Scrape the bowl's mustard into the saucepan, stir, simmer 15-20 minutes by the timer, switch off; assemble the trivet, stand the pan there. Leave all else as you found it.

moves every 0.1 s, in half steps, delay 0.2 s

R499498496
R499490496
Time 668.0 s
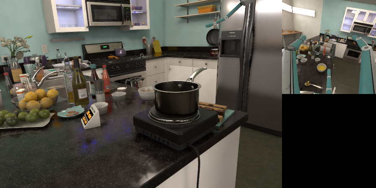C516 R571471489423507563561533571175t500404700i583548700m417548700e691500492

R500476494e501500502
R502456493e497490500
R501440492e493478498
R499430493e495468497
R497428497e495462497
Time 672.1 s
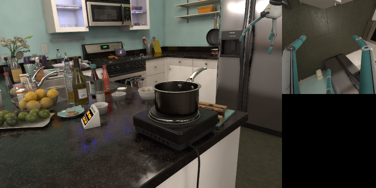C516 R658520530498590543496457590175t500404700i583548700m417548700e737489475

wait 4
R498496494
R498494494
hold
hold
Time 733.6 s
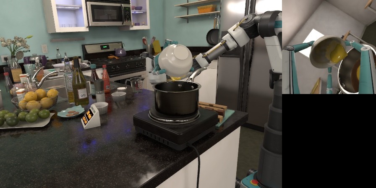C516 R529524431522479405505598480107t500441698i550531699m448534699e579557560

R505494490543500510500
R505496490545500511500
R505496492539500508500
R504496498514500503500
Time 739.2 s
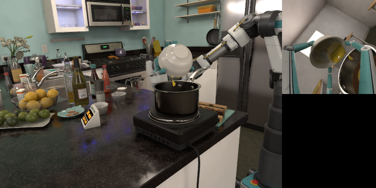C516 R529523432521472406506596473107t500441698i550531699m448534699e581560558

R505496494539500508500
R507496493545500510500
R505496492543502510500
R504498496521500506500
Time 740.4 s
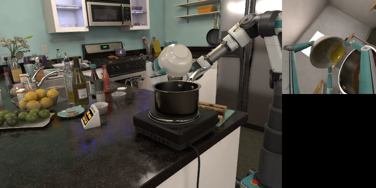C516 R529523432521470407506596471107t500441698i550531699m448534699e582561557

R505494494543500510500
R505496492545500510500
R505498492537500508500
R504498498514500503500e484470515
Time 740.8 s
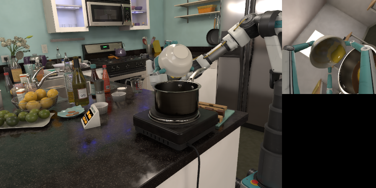C516 R529524431521486403503599487107t500441698i550531699m448534699e575551563

R504498502486500497500
R501498506465500492500
R501498506455500489500
R501496506453500491500
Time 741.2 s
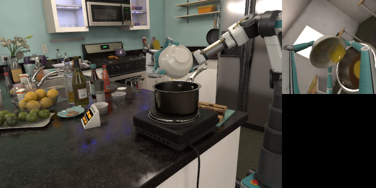C516 R529524431522492403502600493107t500441698i550531699m448534699e575550564

R503496506457500492500
R504496504471502493500
hold
hold
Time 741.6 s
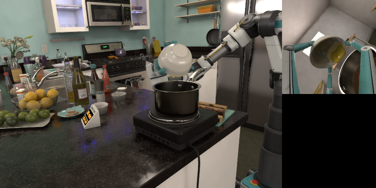C516 R529523432521468408507595468107t500441698i550531699m448534699e583562556

R504496500498500500500
hold
hold
hold
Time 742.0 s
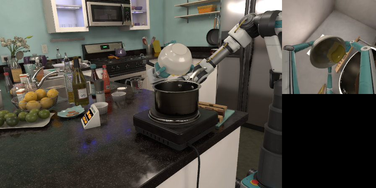C516 R528522433520463409508593464107t500441698i550531699m448534699e584563555

hold
hold
hold
hold
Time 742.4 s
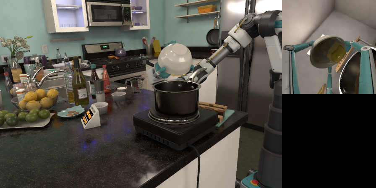C516 R528523433520463409508593464107t500441698i550531699m448534699e584563555

hold
hold
hold
R504496496512500503500
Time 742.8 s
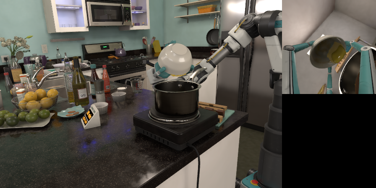C516 R528523433520463409508593464107t500441698i550531699m448534699e583563555

R505496494525500507500
R505496494537500510500
R505496494541500510500
R504498496541500508500
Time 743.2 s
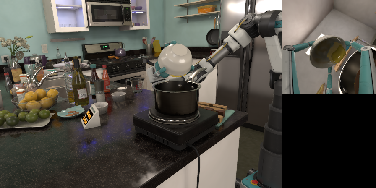C516 R529523432520471407506596471107t500441698i550531699m448534699e580558559

R502498496533500507500
R502498498508500503500
R502496500482500496500
R504498502463500492500
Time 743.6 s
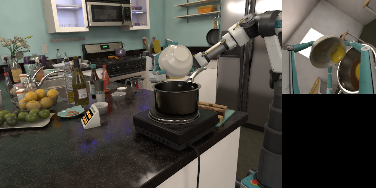C516 R529525431521492403502600492107t500441698i550531699m448534699e575549565

R504494504457500490500
R501496506459500492500
R502494504467500493500
R502496500492500499500
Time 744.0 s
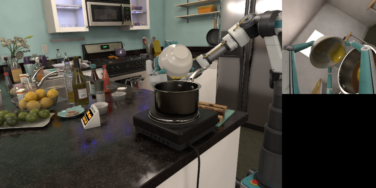C516 R529523432521474406506597475107t500441698i550531699m448534699e581559558

R504498496518500504500
R504496496537502508500e459440552
R506496497543500510500
R504498496541500510500m549470490
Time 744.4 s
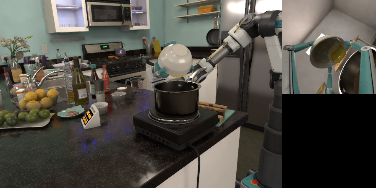C516 R528523432521471407506596471107t500441698i550531699m448534699e580558559

R504498496531500507500
R504498498508500501500
R504496500482500496500
R502496502465500492500
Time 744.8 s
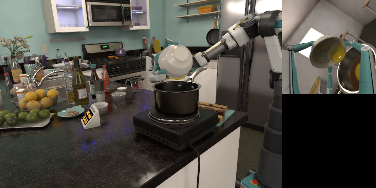C516 R529525431522492403502600492107t500441698i550531699m448534699e575549565

R502496504457500492500
R502496504459502492500
R502496504467502493500
R504496500492502497500
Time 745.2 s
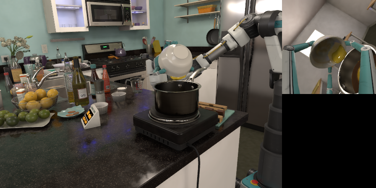C516 R529523432521474406506597475107t500441698i550531699m448534699e581559558

R504498496518500504500
R504496496535500508500
R504496496543500510500
R504498496541500510500
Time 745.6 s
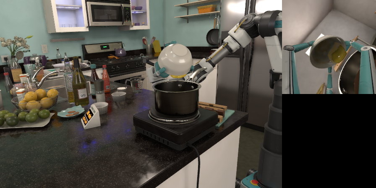C516 R529523432520471407506596471107t500441698i550531699m448534699e580558559

R504498496533500507500
R504498498508500501500
R504496500482500496500
R502496502463500492500e534560463
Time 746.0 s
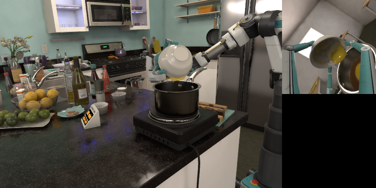C516 R529525431521492403502600492107t500441698i550531699m448534699e575549565

R502496504457500492500
R502496504459500492500
R502496504467500493500
R504496500492500499500
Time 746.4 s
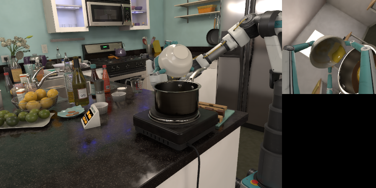C516 R529523432521474406505597475107t500441698i550531699m448534699e580559559

R504498496518500504500
R504494496535500508500
R504498496543500508500
R504498496541500510500
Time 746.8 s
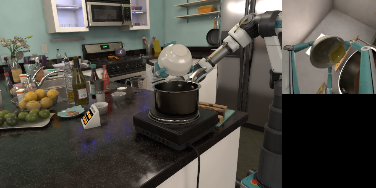C516 R529523432521471407506596471107t500441698i550531699m448534699e580558559

R504498496533502507500
R504498498508500503500
R504496500482500496500
R504498502463500492500
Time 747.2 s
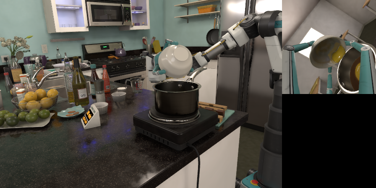C516 R529525431521492403502600492107t500441698i550531699m448534699e574549565

R502496504457500490500
R502496504457500492500
R502494504459500492500
R504496502470500495500
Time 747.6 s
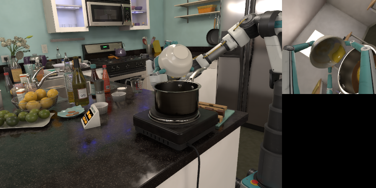C516 R529523432521474406506597475107t500441698i550531699m448534699e581559558

hold
R502496500494502497500m548468490
R504496500
hold
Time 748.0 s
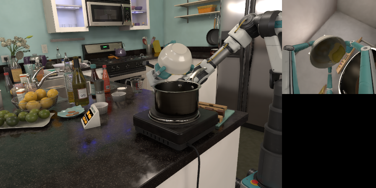C516 R528522433520459411509591460107t500441698i550531699m448534699e584564553

R504496500500500500500
hold
hold
hold
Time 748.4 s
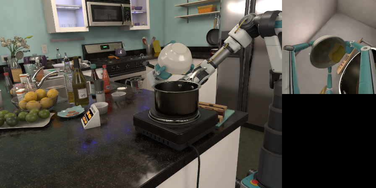C516 R528522433519459411509591460107t500441698i550531699m448534699e585564553

R504496498
hold
hold
hold
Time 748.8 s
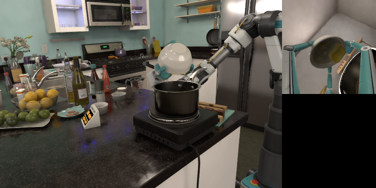C516 R528522433519459411509591460107t500441698i550531699m448534699e585564553

hold
hold
hold
R504498498512500503500
